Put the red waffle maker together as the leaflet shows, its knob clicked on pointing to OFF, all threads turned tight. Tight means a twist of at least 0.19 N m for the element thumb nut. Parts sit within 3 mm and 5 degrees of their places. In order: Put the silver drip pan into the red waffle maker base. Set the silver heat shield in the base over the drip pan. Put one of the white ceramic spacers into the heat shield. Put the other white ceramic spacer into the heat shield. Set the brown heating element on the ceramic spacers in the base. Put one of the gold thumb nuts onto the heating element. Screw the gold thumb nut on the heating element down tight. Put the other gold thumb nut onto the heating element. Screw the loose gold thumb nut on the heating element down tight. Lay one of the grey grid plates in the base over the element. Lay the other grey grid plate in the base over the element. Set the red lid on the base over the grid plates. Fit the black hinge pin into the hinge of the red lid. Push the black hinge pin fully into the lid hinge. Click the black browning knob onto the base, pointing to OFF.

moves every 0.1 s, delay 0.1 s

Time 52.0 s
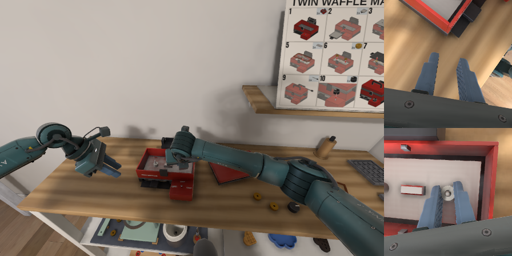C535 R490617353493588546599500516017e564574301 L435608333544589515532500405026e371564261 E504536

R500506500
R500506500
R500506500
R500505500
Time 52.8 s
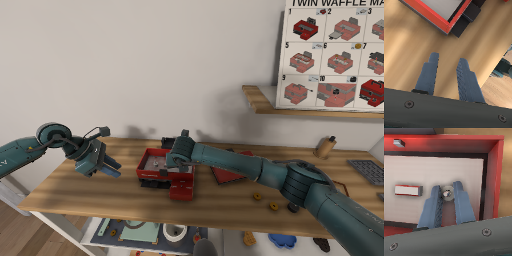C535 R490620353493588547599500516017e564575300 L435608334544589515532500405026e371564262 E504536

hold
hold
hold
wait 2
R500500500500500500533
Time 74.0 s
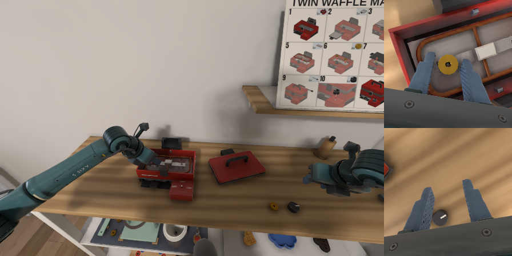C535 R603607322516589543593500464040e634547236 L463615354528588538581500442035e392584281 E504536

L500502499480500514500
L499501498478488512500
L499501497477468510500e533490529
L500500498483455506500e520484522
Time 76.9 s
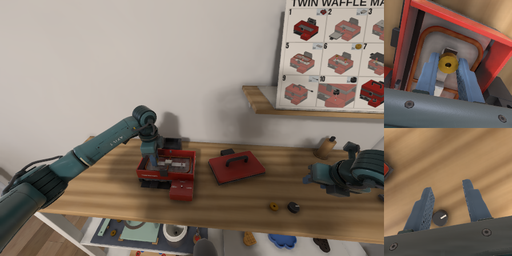C535 R603608322516589543593500464040e634547236 L463616353501600500507499600025e410577300 E504536

L500500501501558501500
L500500501501558500500
L500500501501557500500
L501500501501558500500
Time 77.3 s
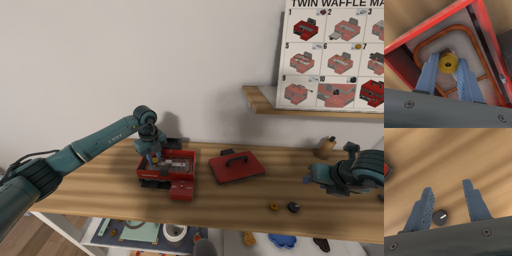C535 R603608322516589543593500464040e634547236 L463617353500600500581500558025e408572302 E504536

L501500501501558500500
L501500502501558500500
L501500502501558499500
L502500502501558499500
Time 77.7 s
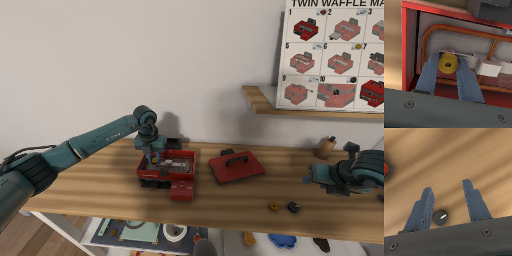C535 R603608322516589543593500464040e634547236 L463617353499600500597501475025e406569303 E504536

L502500501501558500500
L502500501501558500500
L502500501501558499500
L502500501501558499500
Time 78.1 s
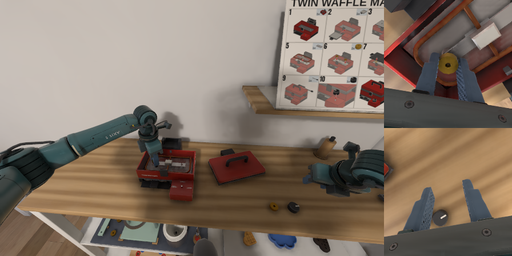C535 R603608322516589543593500464040e634547236 L462617353499600500543500410025e406565303 E504536

L502500501501558499500
L502500501501558499500
L502500501502558499500
L502500501502558499500
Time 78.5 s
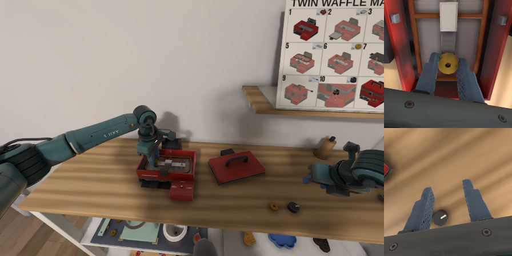C535 R603608322516589543593500464040e634547236 L462617353500600500458500409025e405563304 E504536

L502500500501558500500
L502500500501558500500
L502500500501559499500
L502499500501558499500
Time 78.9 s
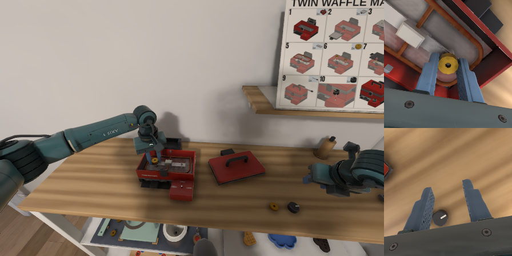C535 R603608322516589543593500464040e634547236 L462617353500600500404500474025e404560304 E504536

L502500500501558500500
L502499500501543500500
L502499500500519500500
hold
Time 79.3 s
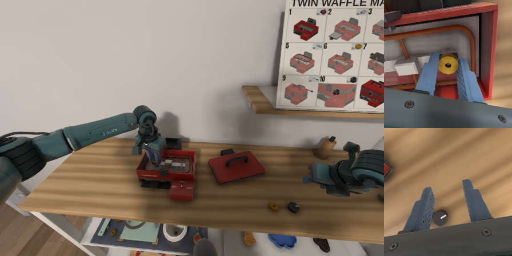C535 R603608322516589543593500464040e634547236 L462617353500600500413500550025e404559304 E504536

hold
L502499500501500499510
hold
hold
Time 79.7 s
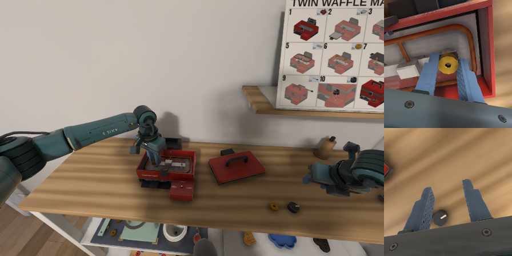C535 R603608322516589543593500464040e634547236 L463617353501600501416500554029e404559304 E504536

hold
L499501500499494500500
L499501500499473500500
L500500500499453500500
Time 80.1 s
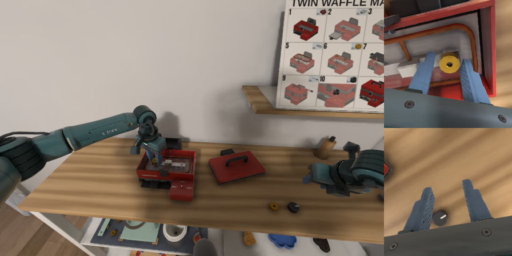C535 R603608322516589543593500464040e634547236 L463617353501600500414500551035e404559304 E504536

L500500500499445500500
L499500500499443500500
L499500500499442500500
L500500500500443500500
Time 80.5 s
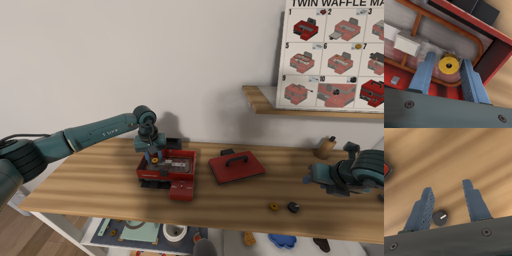C535 R603608322516589543593500464040e634547236 L462617353500600500403501476035e404560304 E504536

L500500500500443500500
L500500500499443500500
L500500500499443500500
L500500500499443500500
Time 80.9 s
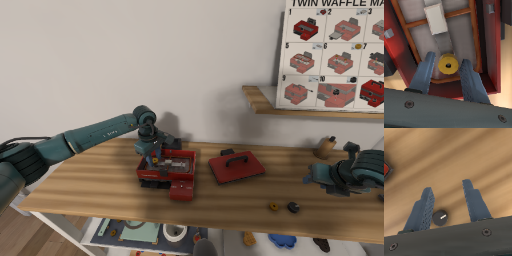C535 R603608322516589543593500464040e634547236 L463617353500600501456501410035e404562304 E504536

L500500500499443499500
L499500500500443500500
L499500500499443500500
L500500500499442500500
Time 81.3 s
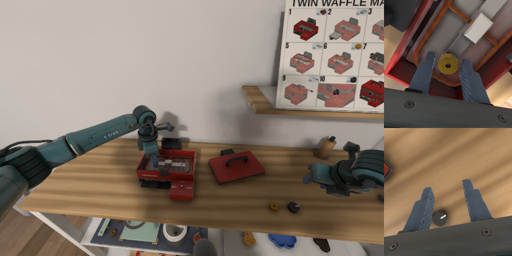C535 R603608322516589543593500464040e634547236 L462617353500600501540501408035e405565303 E504536

L500500500499442500500
L501500500500443500500
L500500500500443500500
L500500500499443500500
